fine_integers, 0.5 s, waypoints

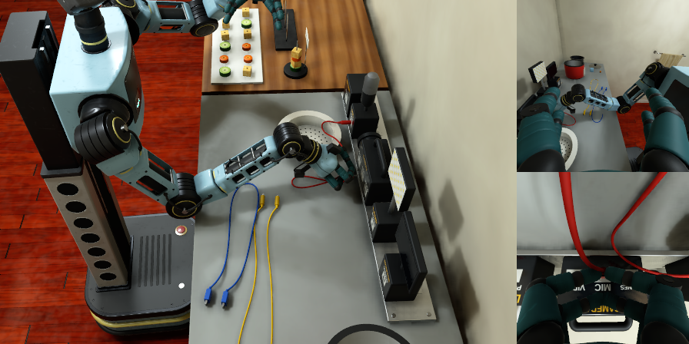R 659 -197 919, 77 -3 -64, 4 100 0, 2, tips 19 -9 108, 19 9 109, -19 5 109, -19 -5 109. L 431 66 1239, -18 -96 -22, -98 16 11, 112, tips 19 66 131, 19 -66 131, -19 -66 131, -19 66 131. Base. Camera 332 -1041 1981, 6 63 -77, 99 -10 0
65905,-19714,91897,424,22638,-262,190,1858,-874,10850,1857,936,10880,-1857,504,10941,-1857,-486,10945,43116,6618,123876,12842,-13796,8998,11170,1860,6612,13103,1857,-6615,13100,-1857,-6615,13100,-1857,6616,13100,0,0,0

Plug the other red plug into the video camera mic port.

67306,-19790,91768,414,22625,-253,0,1858,-174,10349,1857,-168,10084,-1857,-605,10036,-1857,623,10041,43100,6628,123882,12826,-13810,9018,11170,1860,6612,13103,1857,-6615,13100,-1857,-6616,13100,-1857,6616,13100,26,-7,-3
